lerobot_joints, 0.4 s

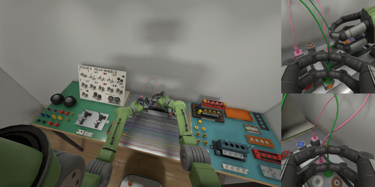R joints -7 10 37 38 71 -53 34, 693 27 941, 58 67 -46, 76 -65 1, 0, tips 18 -6 132, 18 6 132, -18 6 131, -18 -7 131. L joints 0 -19 42 70 56 -49 52, 616 84 943, 76 -46 -46, -52 -86 -1, 0, tips 18 7 132, 18 -5 132, -18 -7 130, -18 7 130. Torso joints 793. Base. Camera 102 16 1638, 65 14 -74, 21 -98 0
{"right_j1.pos": -6.8, "right_j2.pos": 9.6, "right_j3.pos": 36.6, "right_j4.pos": 37.9, "right_j5.pos": 70.9, "right_j6.pos": -53.3, "right_j7.pos": 33.9, "right_grip.pos": 0, "right_thumb_x.pos": 18.2, "right_thumb_y.pos": -6.5, "right_thumb_z.pos": 131.8, "right_index_x.pos": 18.4, "right_index_y.pos": 5.8, "right_index_z.pos": 131.9, "right_middle_x.pos": -18.4, "right_middle_y.pos": 6.3, "right_middle_z.pos": 131.2, "right_ring_x.pos": -18.4, "right_ring_y.pos": -7.4, "right_ring_z.pos": 130.8, "left_j1.pos": 0.3, "left_j2.pos": -19.5, "left_j3.pos": 42.2, "left_j4.pos": 69.7, "left_j5.pos": 56.2, "left_j6.pos": -49.3, "left_j7.pos": 52.3, "left_grip.pos": 0, "left_thumb_x.pos": 18.2, "left_thumb_y.pos": 6.5, "left_thumb_z.pos": 131.6, "left_index_x.pos": 18.4, "left_index_y.pos": -5.4, "left_index_z.pos": 131.6, "left_middle_x.pos": -18.4, "left_middle_y.pos": -6.5, "left_middle_z.pos": 130.5, "left_ring_x.pos": -18.4, "left_ring_y.pos": 6.6, "left_ring_z.pos": 130.4, "t1.pos": 793.0, "forward.pos": 0.0, "left.pos": 0.0, "turn_left.pos": 0.0}

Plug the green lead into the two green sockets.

{"right_j1.pos": -6.8, "right_j2.pos": 8.2, "right_j3.pos": 38.1, "right_j4.pos": 38.4, "right_j5.pos": 70.0, "right_j6.pos": -54.5, "right_j7.pos": 35.8, "right_grip.pos": 0, "right_thumb_x.pos": 18.2, "right_thumb_y.pos": -7.5, "right_thumb_z.pos": 129.3, "right_index_x.pos": 18.4, "right_index_y.pos": 5.3, "right_index_z.pos": 128.9, "right_middle_x.pos": -18.4, "right_middle_y.pos": 5.8, "right_middle_z.pos": 128.7, "right_ring_x.pos": -18.4, "right_ring_y.pos": -6.3, "right_ring_z.pos": 128.8, "left_j1.pos": 0.4, "left_j2.pos": -20.5, "left_j3.pos": 43.1, "left_j4.pos": 70.3, "left_j5.pos": 55.7, "left_j6.pos": -50.8, "left_j7.pos": 53.7, "left_grip.pos": 0, "left_thumb_x.pos": 18.2, "left_thumb_y.pos": 7.0, "left_thumb_z.pos": 129.6, "left_index_x.pos": 18.4, "left_index_y.pos": -5.5, "left_index_z.pos": 129.1, "left_middle_x.pos": -18.4, "left_middle_y.pos": -6.6, "left_middle_z.pos": 129.1, "left_ring_x.pos": -18.4, "left_ring_y.pos": 6.0, "left_ring_z.pos": 129.0, "t1.pos": 791.2, "forward.pos": -0.2, "left.pos": -0.1, "turn_left.pos": 0.0}
